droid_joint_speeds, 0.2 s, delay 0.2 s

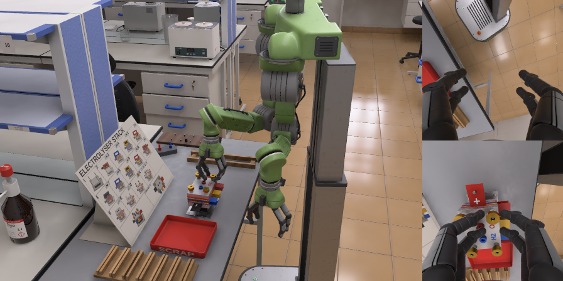R joints -44 -23 48 91 63 -148 -59, 321 47 121, 1 7 -100, -96 28 1, 26, tips 18 -21 147, 18 21 147, -18 21 146, -18 -21 147. L joints 78 -67 56 118 53 -138 -59, 113 347 131, 0 0 -100, -83 56 0, 93, tips 18 54 147, 18 -54 147, -18 -55 146, -18 55 147. Torso joints 825. Base. Camera 180 1517 1076, 8 -88 -48, -100 -8 -4

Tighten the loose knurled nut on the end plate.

[0.01, 0.05, 0.02, -0.10, 0.36, -0.36, -1.88, 0.79, 0.000, 0.000, 0.000, 0.000, 0.000, 0.000, 0.000, 0.000, 0.000, 0.000, 0.000, 0.000, 0.00, 0.01, -0.02, 0.00, -0.02, 0.03, -0.01, 0.26, 0.000, 0.000, 0.000, 0.000, 0.000, 0.000, 0.000, 0.000, 0.000, 0.000, 0.000, 0.000, 0.006, 0.000, 0.000, 0.00]
